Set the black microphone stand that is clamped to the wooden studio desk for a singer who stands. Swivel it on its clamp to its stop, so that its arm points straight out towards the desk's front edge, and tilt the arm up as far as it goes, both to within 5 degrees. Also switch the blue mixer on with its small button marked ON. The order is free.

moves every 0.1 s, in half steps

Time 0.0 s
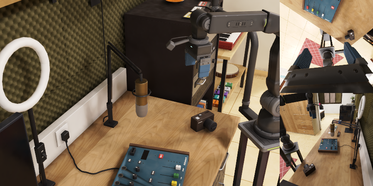C530 R552646542500600500468500595094

R500500500500500500486
R495504497503504504500
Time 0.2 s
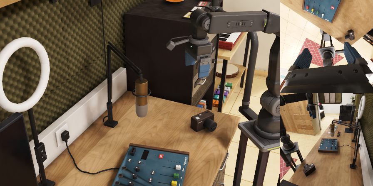C530 R552646542500600500468500595094

R489512496503508511500
R478520495506514517500
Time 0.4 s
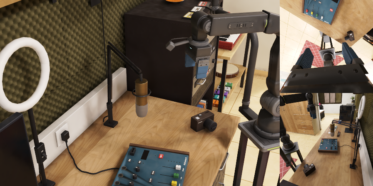C530 R550648541495600502472497596080

R472526494510518524500
R466530491511522526500
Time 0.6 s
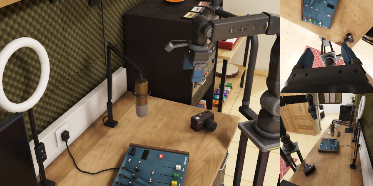C530 R547651541486599507479491597080

R466530491510524528500
R466530491511524529500
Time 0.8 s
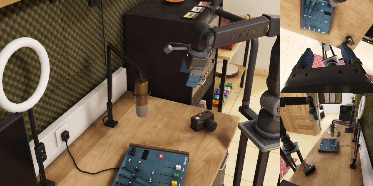C530 R543654540477597512490485598080

R465530492511522529500
R465530492511522529500
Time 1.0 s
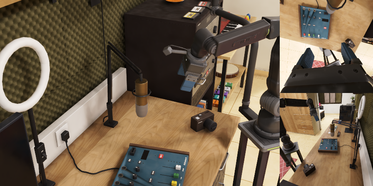C530 R540657539470594517497481598080

R468530492510522528500
R468530492510524528500
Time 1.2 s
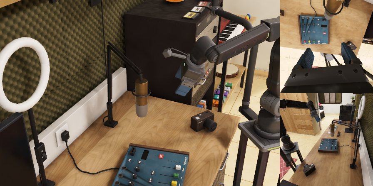C530 R536661538461589525510477597080

R467530493511524529500
R466530495511522529500
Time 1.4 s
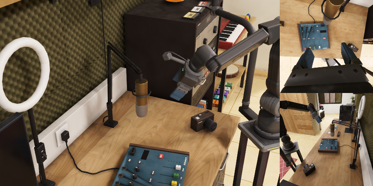C530 R533663537456584531518475595080

R468528496510522528500
R468528496510524528500
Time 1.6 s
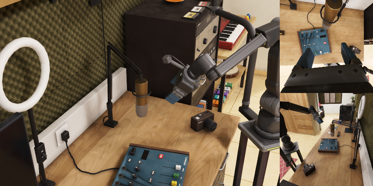C530 R529667537449576539531474591080

R468528496511524529500
R467528498511524529500
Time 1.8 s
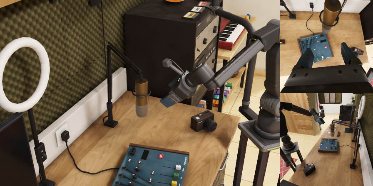C530 R525670536445569547542474587080

R468528501511524529500
R467528502510522528500
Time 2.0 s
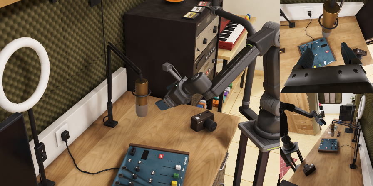C530 R522673536443561555552475582080

R466526504510522528500
R467524509511524529500
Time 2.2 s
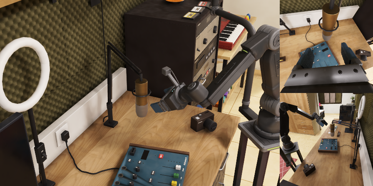C530 R518676537442553562561478576080

R468524512511524529500
R468524517511522529500
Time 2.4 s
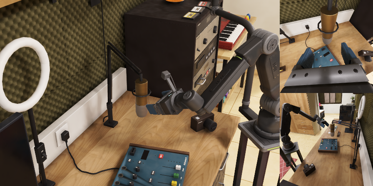C530 R515678538442543569570482570080

R468520521510522528500
R471518528510524528500
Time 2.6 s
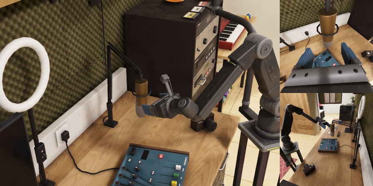C530 R511681541444535575577487563080

R473516533511524529500
R472514539511520526500
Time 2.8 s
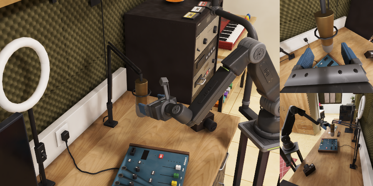C530 R508682545448526581583493555080

R469514544508518523500
R469514549506514517500
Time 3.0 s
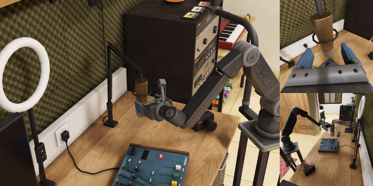C530 R505684550451520585587498550080

R470512550
R476508544501502503500
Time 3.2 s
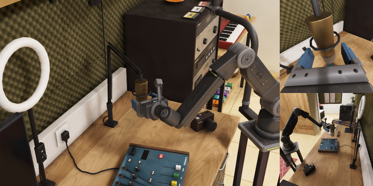C530 R502685555452518586588500548080

R482506533
R489506519
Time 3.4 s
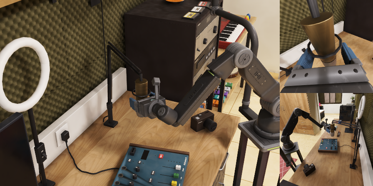C530 R500685557453518586588500548080

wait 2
R501500498500500500495
hold
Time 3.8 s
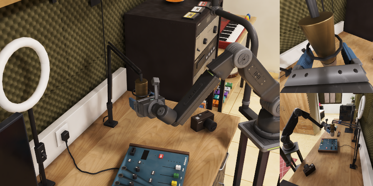C530 R500686558453518586588500548080

hold
hold
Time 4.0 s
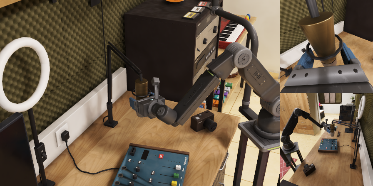C530 R500686558453518586588500548075

R500500500500500500495
hold
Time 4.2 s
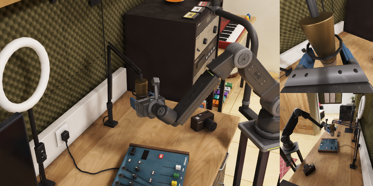C530 R500686558453518586588500548072

R500500500500500500495
hold
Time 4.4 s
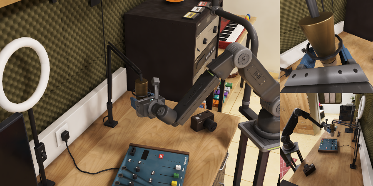C530 R500686558453518586588500548067

R500500500500500500495
hold
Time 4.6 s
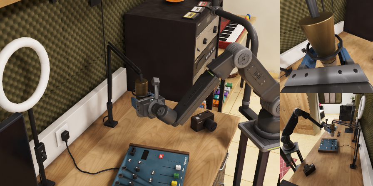C530 R500686558453518586588500548062

R500500500500500500495
hold
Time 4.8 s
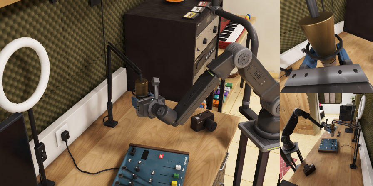C530 R500686558453518586588500548057

R500500500500500500495
hold
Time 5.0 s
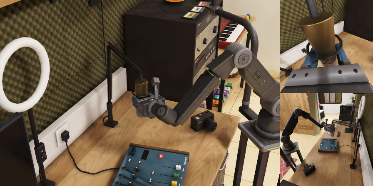C530 R500686558453518586588500548052

R500500500500500500495
hold
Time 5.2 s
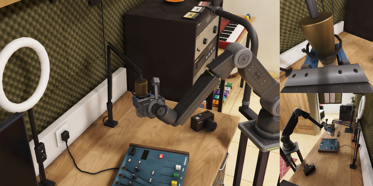C530 R500686558453518586588500548050

R500500500500500500495
R508492502498496499500
R523478504493492496500
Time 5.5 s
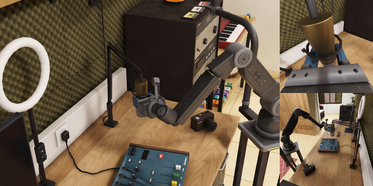C530 R501686559452519586587500549050

R544456508488486493500
R563434514483480489500
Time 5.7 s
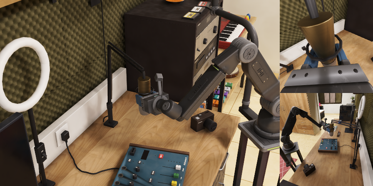C530 R505683559448524582585500553050

R574420523482476488500
R576416533481476485500
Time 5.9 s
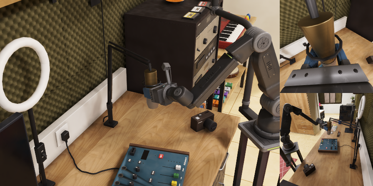C530 R510677561444531577581500559050

R572416540481476485500
R568418547482476483500
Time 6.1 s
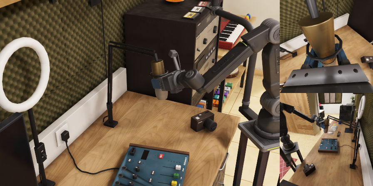C530 R520667566438543566573500569050

R562418553485476482500
R557418559486478481500
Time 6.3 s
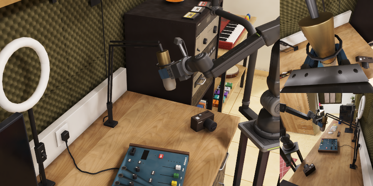C530 R527659571435551556565500576050

R550420562486478481500
R542422564487478482500
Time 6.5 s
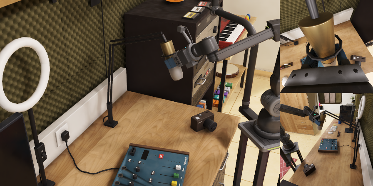C530 R531654576435558549560500580050

R533432557491482484500
R522444547493486487500
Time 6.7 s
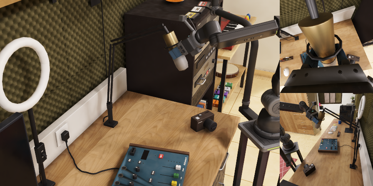C530 R536645583435566539552500586050

R515456535496490491500
R510464528498492492500
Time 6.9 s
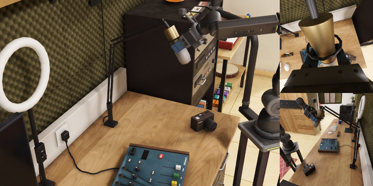C530 R538641587436569534547501588050

R506472522498494495500
R506478519500496496500
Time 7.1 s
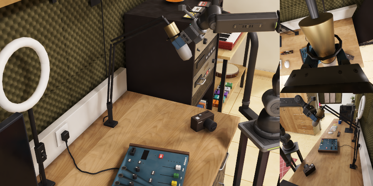C530 R539639590437571531545501589050

R502484513499498497500
hold
